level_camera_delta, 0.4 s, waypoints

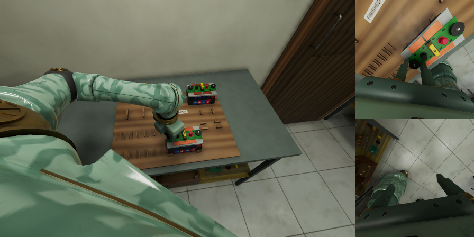R 526 463 -54, 0 100 0, 84 0 -54, 110. L -32 505 277, 0 100 0, 66 0 -75, 31. Base. Head 32 55. Camera 608, 0 82 58, 100 0 0

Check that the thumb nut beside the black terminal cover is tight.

R500500500 L498473512500499500497 B500500500
